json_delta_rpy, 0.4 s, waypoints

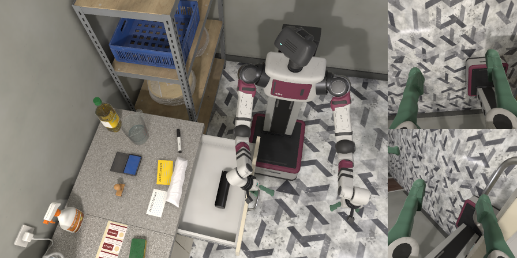R 580 -41 120, 1 67 -75, 0 -75 -67, 83. L 561 343 73, 3 -3 -100, 19 -98 4, 100. Camera 1061 -81 1742, -41 -21 -89, -24 96 -11

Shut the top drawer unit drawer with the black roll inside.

{"right": {"position": {"x": 0.7, "y": -89.8, "z": -10.9}, "rotation": {"roll": -13.0, "pitch": 0.0, "yaw": 0.3}, "grip": 0.84}, "left": {"position": {"x": -0.3, "y": 0.7, "z": -0.2}}}
